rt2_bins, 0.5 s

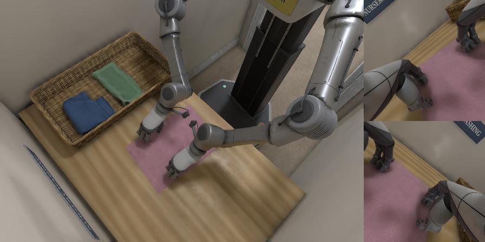R 678 52 17, 3 0 -100, 100 6 3, 42, tips 14 22 134, 25 80 136, 7 80 136, -11 81 131. L 677 228 17, 2 0 -100, -100 1 -2, 43, tips 14 -21 134, 25 -80 135, 7 -80 135, -12 -81 131. Base. Camera 917 476 1089, -31 -34 -89, -80 60 6

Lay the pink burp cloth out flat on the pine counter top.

0 128 128 128 128 128 128 193 129 135 129 128 119 128 128 121 128 128 121 128 128 128 128 128 128 128 188 129 122 128 128 135 128 128 135 128 128 135 128 128 128 128
